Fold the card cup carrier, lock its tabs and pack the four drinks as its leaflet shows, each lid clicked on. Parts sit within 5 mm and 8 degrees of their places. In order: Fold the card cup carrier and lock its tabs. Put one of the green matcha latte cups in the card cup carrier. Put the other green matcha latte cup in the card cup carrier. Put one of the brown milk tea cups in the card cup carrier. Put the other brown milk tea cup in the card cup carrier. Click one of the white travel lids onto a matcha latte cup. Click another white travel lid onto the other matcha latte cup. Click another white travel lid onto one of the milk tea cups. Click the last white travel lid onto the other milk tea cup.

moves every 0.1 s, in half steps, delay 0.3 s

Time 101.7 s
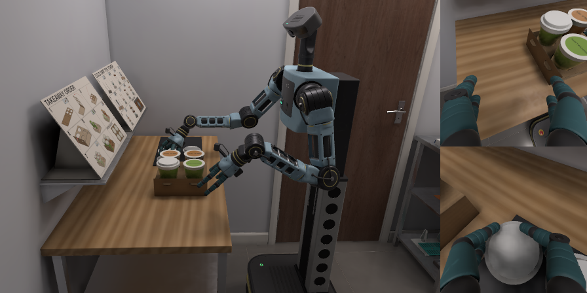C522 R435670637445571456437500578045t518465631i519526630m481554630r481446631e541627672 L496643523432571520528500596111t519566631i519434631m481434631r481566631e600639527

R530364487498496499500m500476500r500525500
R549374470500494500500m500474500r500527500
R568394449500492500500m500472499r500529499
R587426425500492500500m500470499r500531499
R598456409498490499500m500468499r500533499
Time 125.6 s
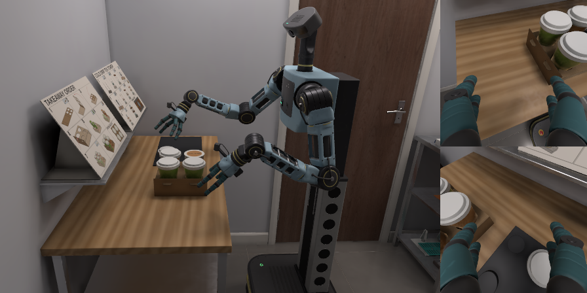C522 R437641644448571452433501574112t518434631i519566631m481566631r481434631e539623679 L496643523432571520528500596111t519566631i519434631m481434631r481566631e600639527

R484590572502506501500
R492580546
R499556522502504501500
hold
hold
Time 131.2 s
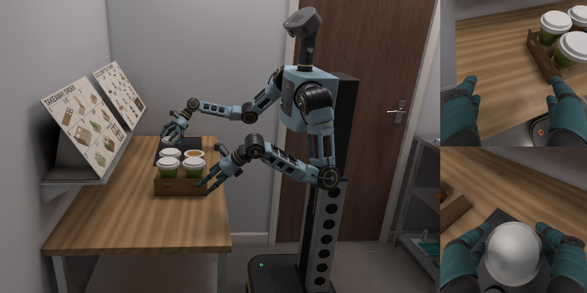C522 R439653658446571455436499577069t518457631i519543631m481553629r481446629e544625685 L496643523432571520528500596111t519566631i519434631m481434631r481566631e600639527

R605446401498490499500m500457496r500543497
R609460399498488499500m500455496r500545496
R611478395498488499500m500454495r500547495
R612490393498488499500m500452494r500548494
R611502395498488499500m500450493r500550493
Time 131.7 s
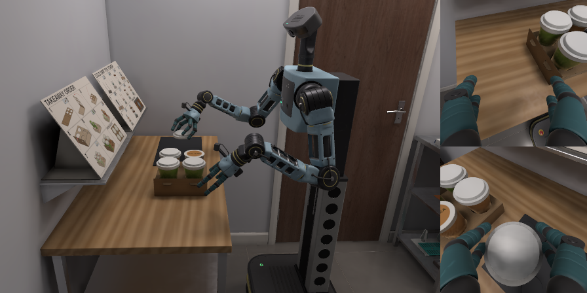C522 R457639641448571452432499573069t518457631i519543631m481553630r481447630e554630685 L496643523432571520528500596111t519566631i519434631m481434631r481566631e600639527

R606508399498490499500m500449492r500551492
R594510413498490499500
R576508431498492499500
R549504454
R527502476
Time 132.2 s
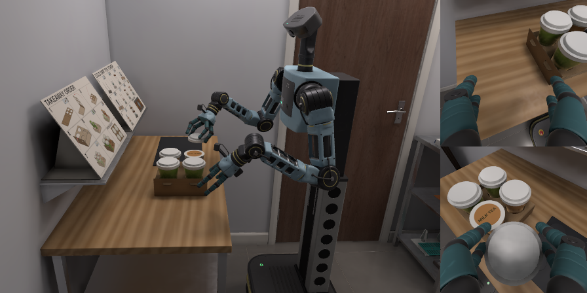C522 R478637621451571449427499568069t518457631i519543631m481553630r481447630e563635682 L496643523432571520528500596111t519566631i519434631m481434631r481566631e600639527

hold
hold
hold
hold
hold
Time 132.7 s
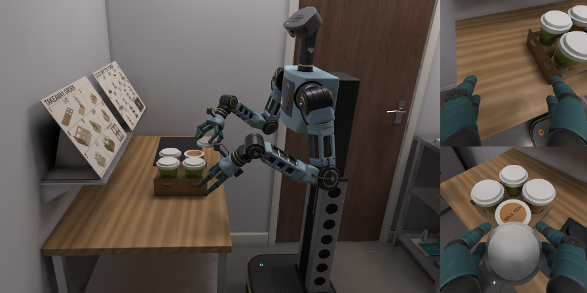C522 R487638612453571447425500566069t518457631i519543631m481553630r481447630e567637679 L496643522432571520528500596111t519566631i519434631m481434631r481566631e600639527

hold
R502502501
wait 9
R489502487
R476506470
R459510451
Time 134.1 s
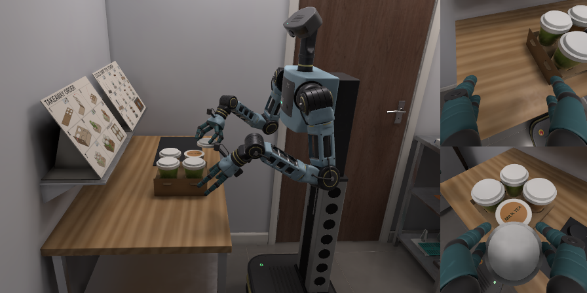C522 R488638611454571447425500566069t518457631i519543631m481553630r481447630e568637679 L496643522432571520528500596111t519566631i519434631m481434631r481566631e600639527

R449514441
R446514437
R448514438
R458510448
R468508459
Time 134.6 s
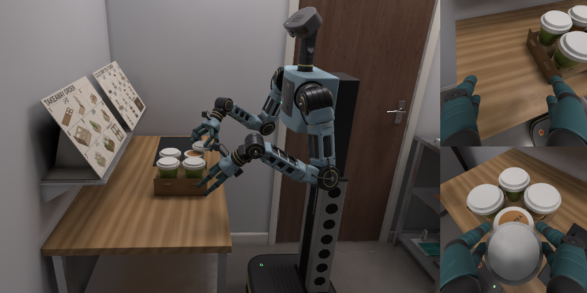C522 R481640604454571447425500566069t518457631i519543631m481553630r481447630e562637674 L496643522432571520528500596111t519566631i519434631m481434631r481566631e600639527

R482506476
R491506488
R497506498
R500506500
R502508501
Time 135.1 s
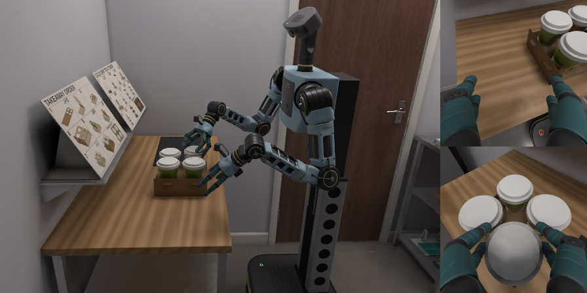C522 R474643595454571447425500566069t518457631i519543631m481553630r481447630e555636666 L496643522432571520528500596111t519566631i519434631m481434631r481566631e600639527

R502510501
R503508502
hold
hold
R502500501
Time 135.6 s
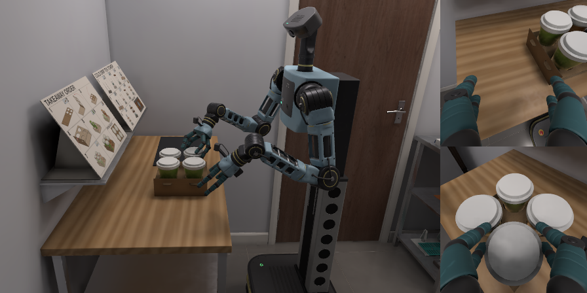C522 R473644595454571447425500566069t518457631i519543631m481553630r481447630e556636666 L496643522432571520528500596111t519566631i519434631m481434631r481566631e600639527

R502500501
hold
R502500501
R502504501
R502508501
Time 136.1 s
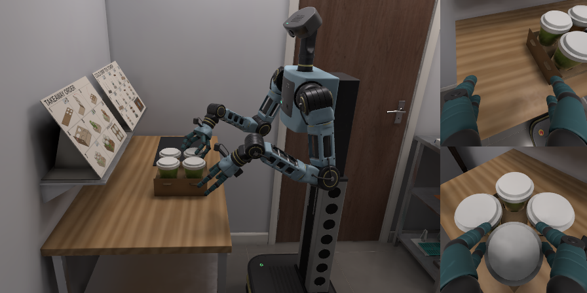C522 R473645595454571447425500566069t518457631i519543631m481553630r481447630e556636666 L496643522432571520528500596111t519566631i519434631m481434631r481566631e600639527

R500512500
R500514500
R500516500
R500516500
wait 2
R502508501t500492500i500508500m500455496r500545496
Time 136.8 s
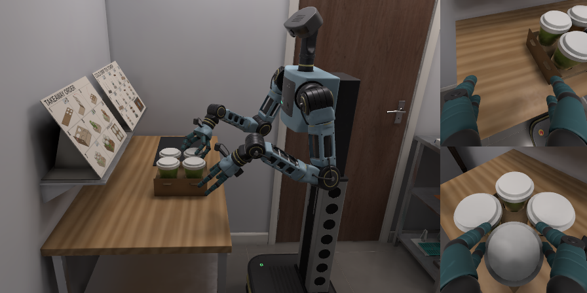C522 R473645595453570446425500566069t518457631i519543631m481553630r481447630e556636666 L496643522432571520528500596111t519566631i519434631m481434631r481566631e600639527

R502504501t500480500i500520500m500466504r500534504
R502500501t500481500i500522500m500472507r500527507
R502500501t500485500m500475508r500523508
R502500501m500477506r500520506
Rm500479505r500518505
R500504500m500482504r500516504
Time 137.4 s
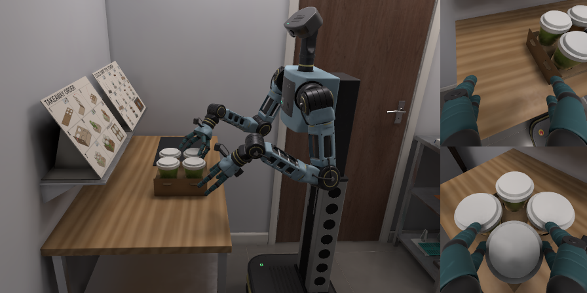C522 R474645595453571447425500566107t518438631i519561631m481555633r481447634e556636666 L496643523432571520528500596111t519566631i519434631m481434631r481566631e600639527

Rm500484503r500514503
R500504500m500486502r500512502
R502504501m500488502r500510501
Rm500491502r500508501
R503498502m500493501r500506500
R508478507m500495500r500504500
R514454512m500497500r500502500
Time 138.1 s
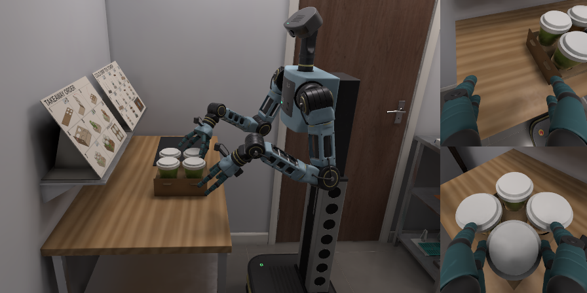C522 R474644596454571447425500566112t518434631i519566631m481555636r481444636e556636666 L496643523432571520528500596111t519566631i519434631m481434631r481566631e600639527

R526430527m500499499r500500499
R541422542m500503498r500496498
R554434559m500510497r500490497
R564450573m500511497r500490497e529502554
R571464582m500509497
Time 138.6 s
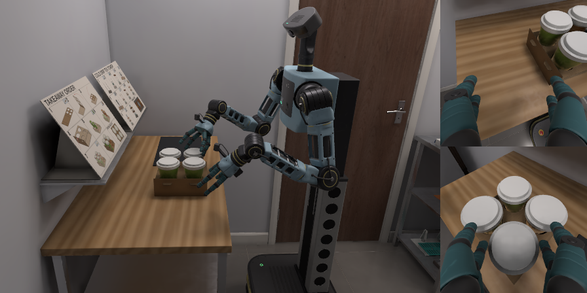C522 R475639597453571447425500566112t518434631i519566631m481553635r481446635e556636667 L496643522432571520528500596111t519566631i519434631m481434631r481566631e600639527

R572472583
R567478573r500498499
R556484560
R540490539
hold
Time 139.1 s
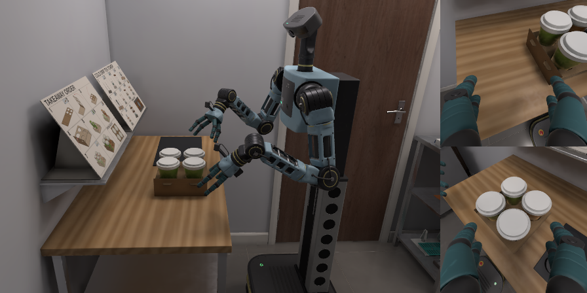C522 R487629611453570446425500566112t518434632i519566631m481565631r481435632e562636677 L496643522432571520528500596111t519566631i519434631m481434631r481566631e600639527

hold
hold
hold
hold
hold
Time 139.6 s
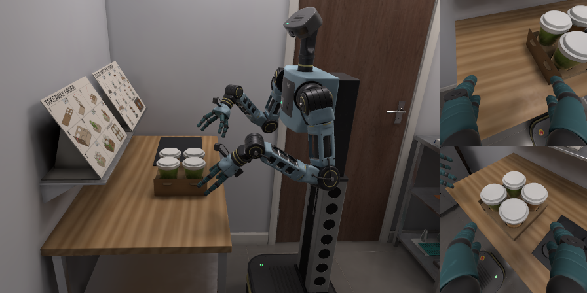C522 R494627618453570446425500566112t518434632i519566631m481566631r481434631e568636682 L496643523432571520528500596111t519566631i519434631m481434631r481566631e600639527

hold
hold
hold
hold
hold
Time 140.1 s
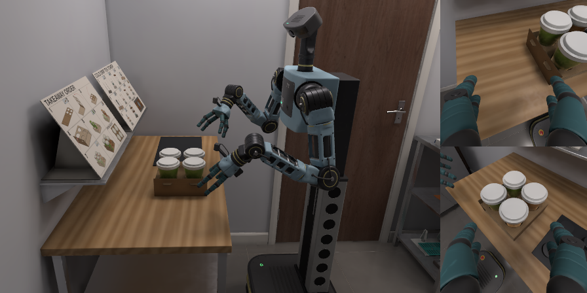C522 R494627618454571447425500566112t518434632i519566631m481566631r481434631e568636682 L496643523432571520528500596111t519566631i519434631m481434631r481566631e600639527

hold
hold
hold
hold
hold
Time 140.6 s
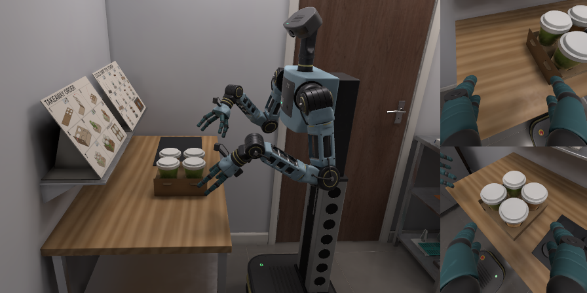C522 R494627618454571447425500566112t518434632i519566631m481566631r481434631e568636682 L496643523432571520528500596111t519566631i519434631m481434631r481566631e600639527

done
